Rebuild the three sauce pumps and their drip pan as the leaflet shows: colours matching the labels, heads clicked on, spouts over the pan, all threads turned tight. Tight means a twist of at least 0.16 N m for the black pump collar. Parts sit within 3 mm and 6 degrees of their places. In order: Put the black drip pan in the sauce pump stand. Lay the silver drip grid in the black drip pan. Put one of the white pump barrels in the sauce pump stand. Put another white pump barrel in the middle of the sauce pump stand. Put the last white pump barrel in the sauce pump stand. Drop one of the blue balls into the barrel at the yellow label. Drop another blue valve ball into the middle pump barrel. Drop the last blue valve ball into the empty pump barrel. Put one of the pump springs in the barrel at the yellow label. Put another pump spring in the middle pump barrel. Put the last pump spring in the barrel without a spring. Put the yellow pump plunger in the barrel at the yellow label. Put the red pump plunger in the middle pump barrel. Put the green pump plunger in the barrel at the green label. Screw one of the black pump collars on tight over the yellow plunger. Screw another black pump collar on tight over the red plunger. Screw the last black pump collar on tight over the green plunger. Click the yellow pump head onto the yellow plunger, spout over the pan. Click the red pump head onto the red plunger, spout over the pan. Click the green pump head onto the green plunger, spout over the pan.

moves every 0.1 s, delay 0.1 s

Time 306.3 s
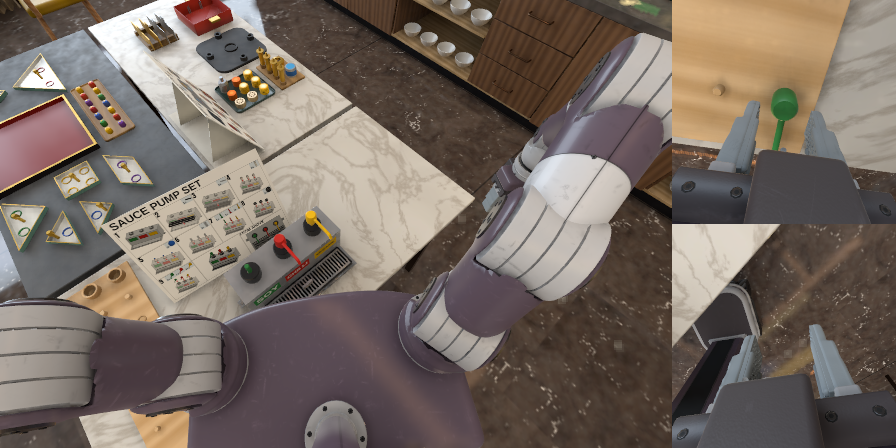C562 R602664349500600500599500515048e575553312 L420719251500600501574499567046e403595248

L500500500
hold
hold
L499504500
Re500499500 L499510501e493512500
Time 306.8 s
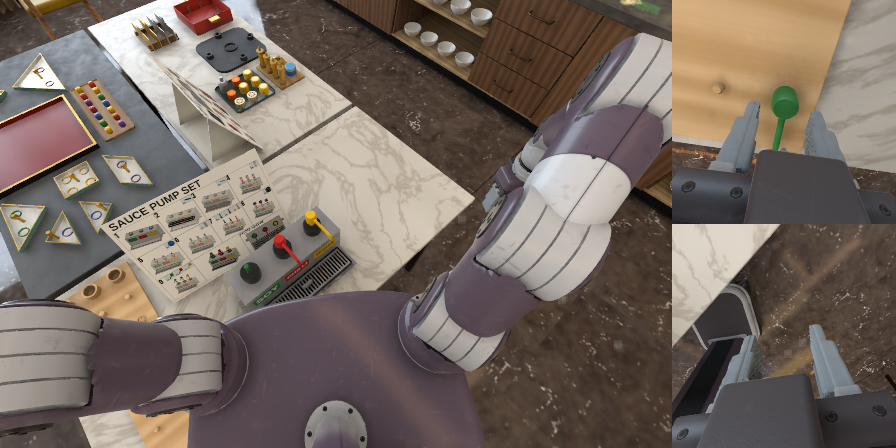C562 R602664348500600500599500515048e575553312 L420719251500600500574500567046e403595248

L500515501
L500517500
L500515500
L500511500
hold
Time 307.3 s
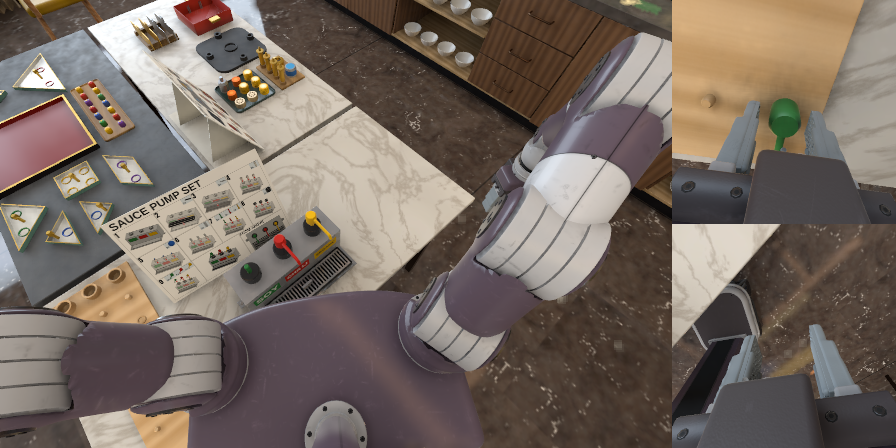C562 R602664348500600500599500515048e575553312 L420728251500600500574500567046e400605248

hold
hold
L500500499
hold
hold
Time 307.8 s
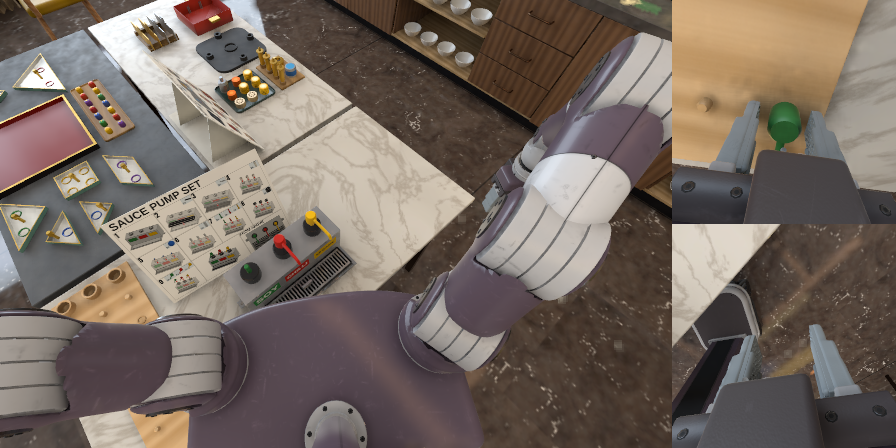C562 R602664348500600500599500515048e575553312 L420729251500600500574500567046e400605248

hold
hold
L500500501
hold
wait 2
L500499500500500500460
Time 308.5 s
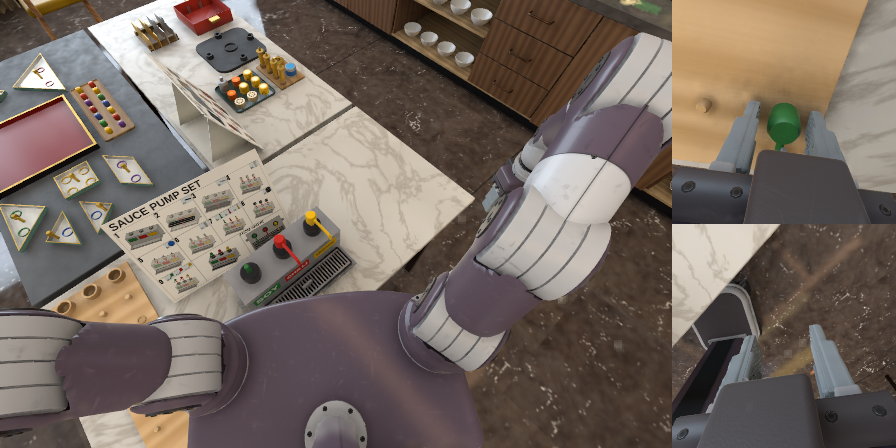C562 R602664348500600500599500515048e575553312 L420729251500600500574500567046e400605248

L500499500500500500460
L500500500500500500462
hold
L500495500
L500488501
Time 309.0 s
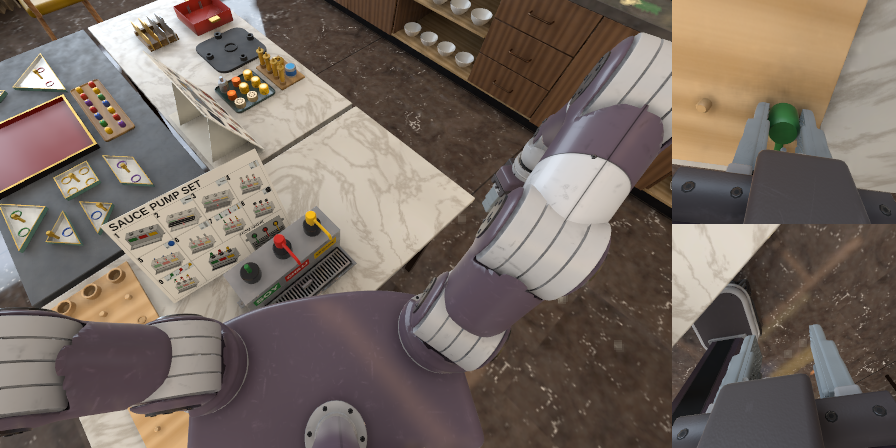C562 R602664348500600500599500515048e575553312 L420729252500600500574500567029e400605248

L497483507
L491480516
L486477529
L482473542
L482469551
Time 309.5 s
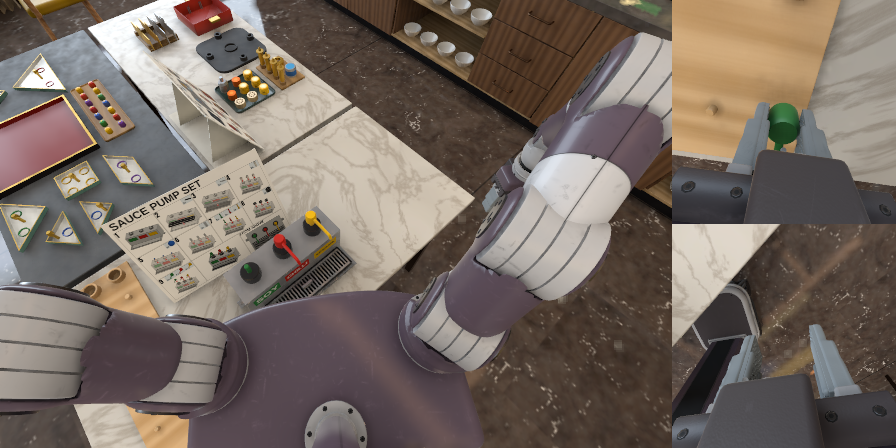C562 R602664348500600500599500515048e575553312 L414716264499600499574501567029e401590268

L487467556
L496466557
L505466556501500499500
L516466553
Re500500500 L527466548500500500500e536468532
